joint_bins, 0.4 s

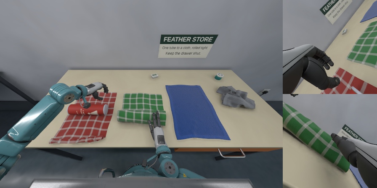R joints 1 27 -64 116 -65 -66 91, 352 -73 803, 57 10 -82, 82 -7 56, 30, tips 55 104 75, 27 143 97, 4 154 101. L joints 26 46 -23 115 42 -57 12, 522 235 928, 24 -11 -97, -88 40 -26, 34, tips 15 -22 124, 21 -72 125, 4 -72 126. Torso joints 319. Base. Head 0 49. Camera 141 0 1372, 66 0 -75, 0 -100 0

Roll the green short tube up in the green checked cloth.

137 126 135 125 140 133 122 36 128 128 128 129 128 129 128 128 128 128 128 128 128 128 128 128 92 128 128 128 128 128 128 128 128 128 128 128 128 128 128 128
